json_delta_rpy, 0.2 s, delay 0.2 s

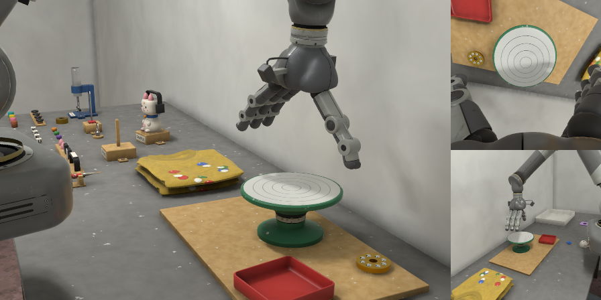R 572 -70 178, 0 9 -100, 0 100 9, 152, tips 0 -119 156, 30 118 160, 0 118 160, -30 118 160. Camera -114 -771 453, 58 77 -28, 80 -60 -1

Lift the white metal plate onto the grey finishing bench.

{"arm": {"position": {"x": -2.7, "y": 3.5, "z": -25.9}}}
